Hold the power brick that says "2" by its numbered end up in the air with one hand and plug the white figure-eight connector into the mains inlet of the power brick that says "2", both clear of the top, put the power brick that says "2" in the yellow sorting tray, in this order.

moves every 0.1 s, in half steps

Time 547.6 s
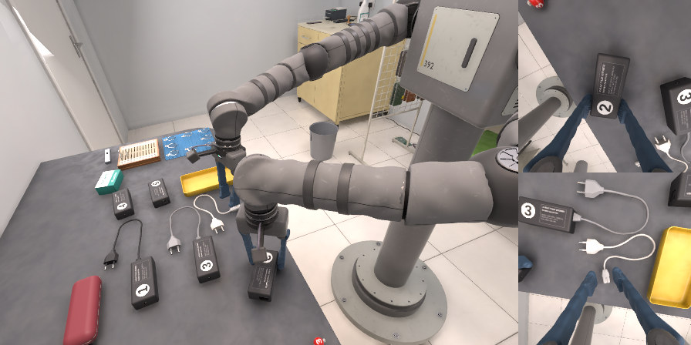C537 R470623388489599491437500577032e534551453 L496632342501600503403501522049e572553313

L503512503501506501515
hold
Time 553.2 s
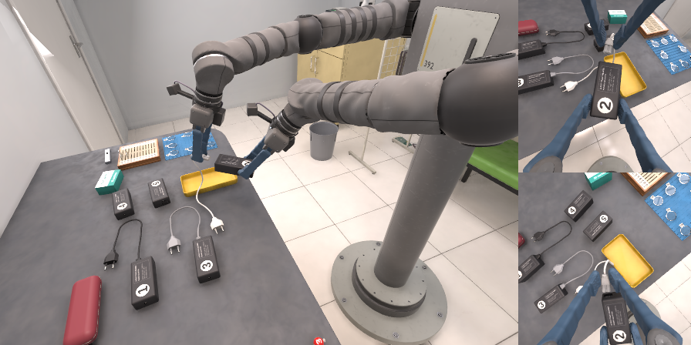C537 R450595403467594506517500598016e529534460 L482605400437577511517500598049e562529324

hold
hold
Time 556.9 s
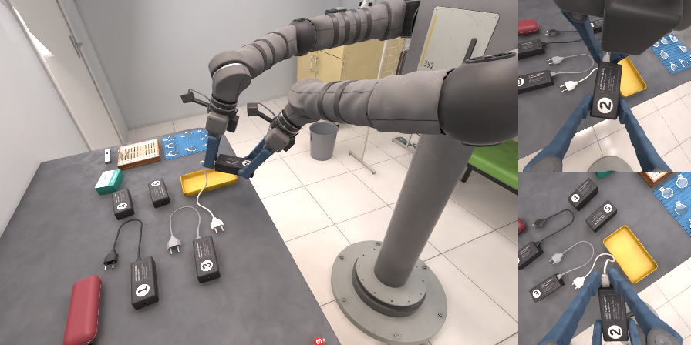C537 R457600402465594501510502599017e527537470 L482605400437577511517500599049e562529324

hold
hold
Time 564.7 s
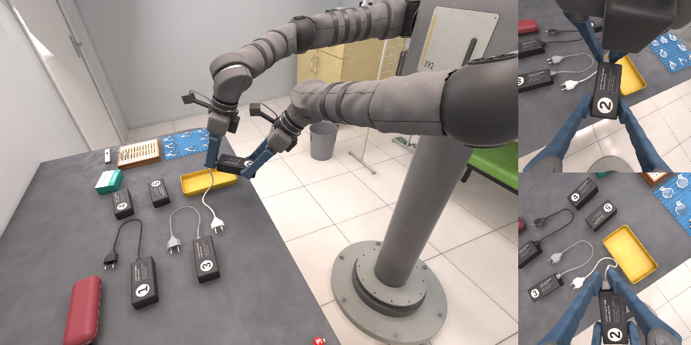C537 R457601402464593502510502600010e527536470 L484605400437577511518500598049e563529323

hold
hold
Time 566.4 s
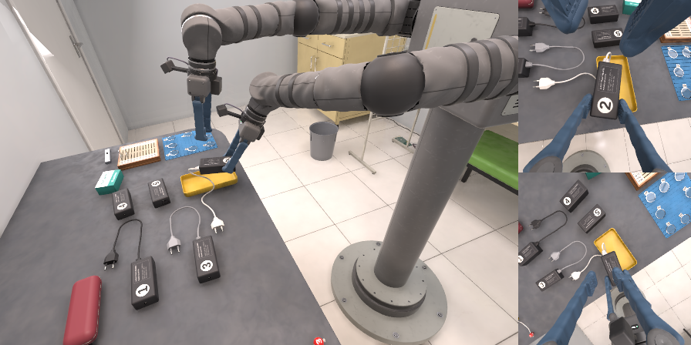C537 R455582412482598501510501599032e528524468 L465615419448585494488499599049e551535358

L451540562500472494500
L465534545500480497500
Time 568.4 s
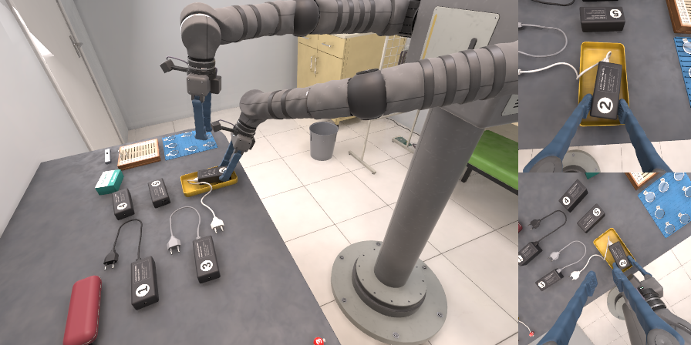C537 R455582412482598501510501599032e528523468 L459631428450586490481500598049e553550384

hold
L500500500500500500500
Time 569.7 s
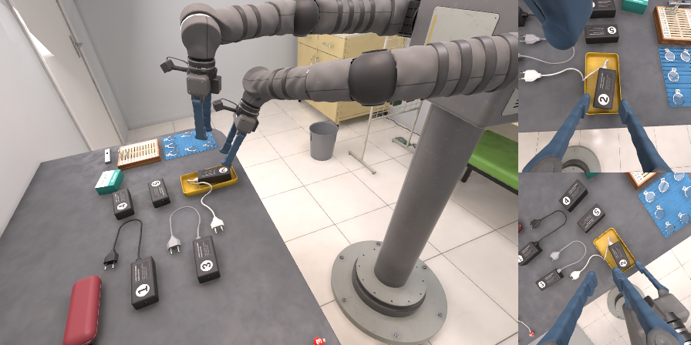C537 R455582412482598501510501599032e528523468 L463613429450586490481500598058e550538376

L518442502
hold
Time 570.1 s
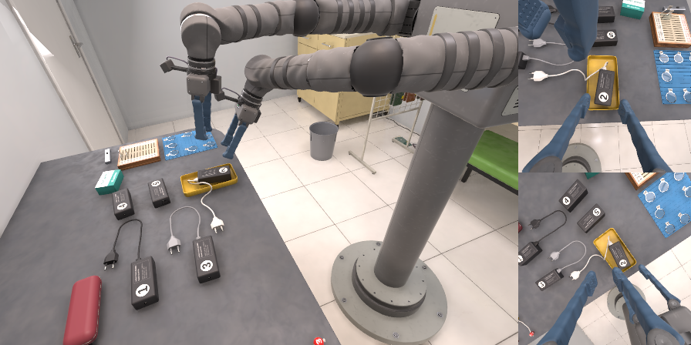C537 R455582412482598501510501599032e528523468 L465608429451586490481500598058e550533373

hold
hold
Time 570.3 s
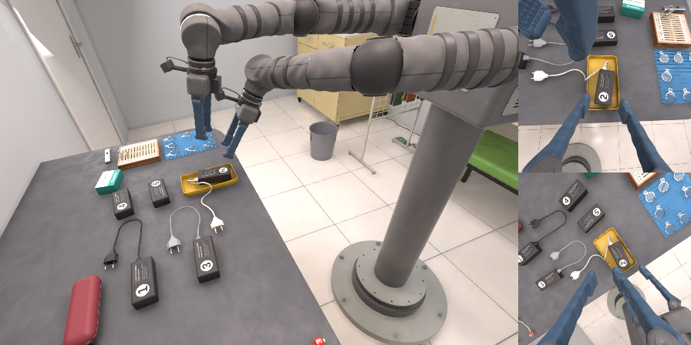C537 R455582412482598501510501599032e528523468 L465608429451586490481500598058e550533373

hold
hold
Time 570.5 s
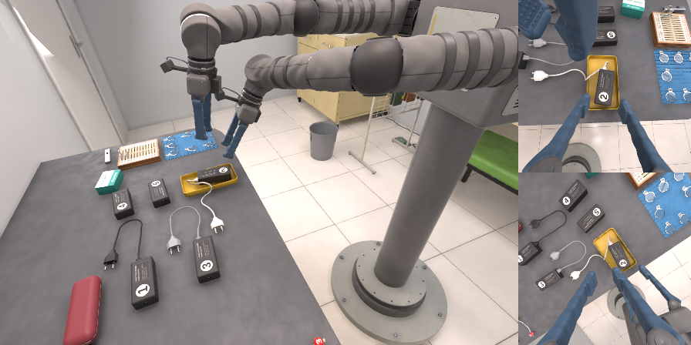C537 R455582412482598501510501599032e528523468 L465608429451586490481500598058e550533373

hold
hold
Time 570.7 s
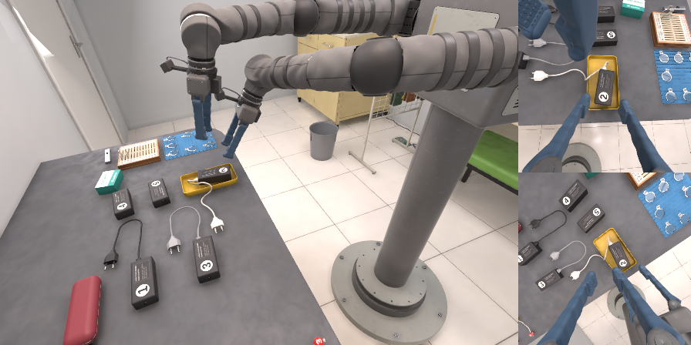C537 R455582412482598501510501599032e528523468 L465608429451586490481500598058e550533373

hold
hold
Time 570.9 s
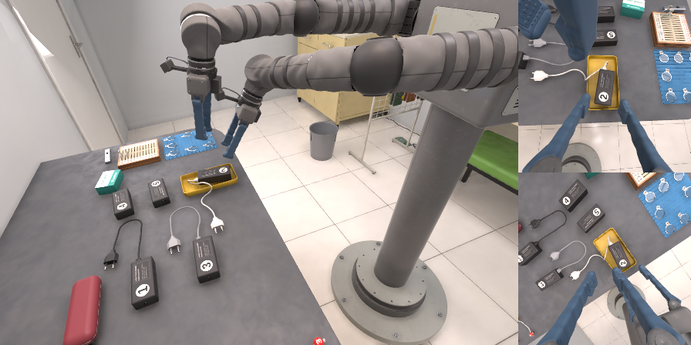C537 R455582412482598501510501599032e528523468 L465608429451586490481500598058e550533373

done
